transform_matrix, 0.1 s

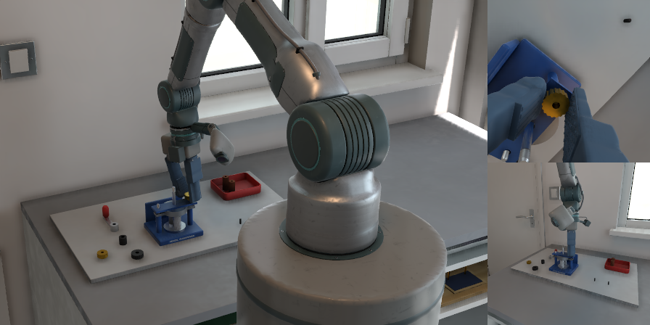R 599 -5 107, -12 -7 -99, -90 -41 14, 23. Base. Camera -915 680 977, 80 -43 -43, -47 -88 1
matrix: 0.413 -0.902 -0.125 0.599 -0.911 -0.407 -0.069 -0.005 0.011 0.142 -0.990 0.107; gripper: 0.023
base: 0.000 0.000 0.000

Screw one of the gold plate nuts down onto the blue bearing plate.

matrix: -0.107 -0.985 -0.138 0.598 -0.994 0.107 0.012 0.000 0.003 0.139 -0.990 0.107; gripper: 0.013
